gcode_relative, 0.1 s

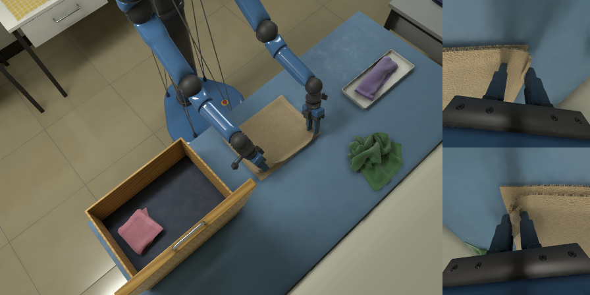R 769 -156 857, 41 25 -87, -91 0 -43, 18. L 780 142 857, 41 -26 -87, 91 0 42, 32. Base. Camera 1215 -634 2425, -37 23 -90, 64 77 -7

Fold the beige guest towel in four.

T1 G91 G1 X0.0 Y0.0 Z0.0 A0.0 B0.0 C0.0 S31.6
